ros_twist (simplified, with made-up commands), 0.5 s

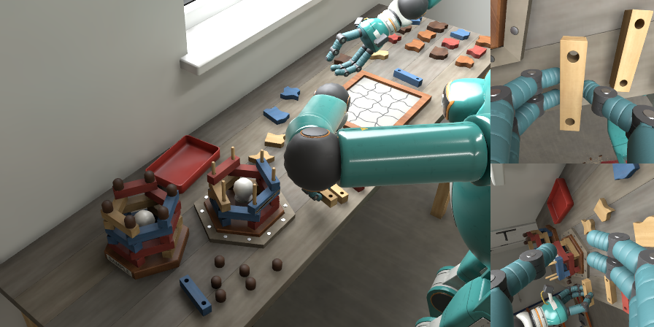R 489 -165 197, 56 66 -51, -33 -39 -86, 28, tips 0 -23 146, 12 22 147, -12 22 147. L 385 139 60, 0 1 -100, -43 -90 -1, 14, tips 0 15 144, 12 -16 146, -12 -15 146. Base. Camera 81 1032 924, 37 -67 -65, -88 -48 0

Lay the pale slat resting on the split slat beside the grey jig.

right_twist: {linear: {x: 0.000, y: 0.000, z: 0.000}, angular: {x: 0.00, y: 0.00, z: 0.00}}
right_gripper: {position: 0.028}
right_thumb: {thumb_x: 0.000, thumb_y: 0.000, thumb_z: 0.000}
right_index: {index_x: 0.000, index_y: 0.000, index_z: 0.000}
right_middle: {middle_x: 0.000, middle_y: 0.000, middle_z: 0.000}
left_twist: {linear: {x: -0.003, y: -0.001, z: -0.076}, angular: {x: -0.01, y: 0.00, z: -0.01}}
left_gripper: {position: 0.000}
left_thumb: {thumb_x: 0.000, thumb_y: 0.002, thumb_z: 0.000}
left_index: {index_x: 0.000, index_y: -0.002, index_z: 0.001}
left_middle: {middle_x: 0.000, middle_y: 0.000, middle_z: 0.000}
cmd_vel: {linear: {x: 0.000, y: 0.000}, angular: {z: 0.000}}
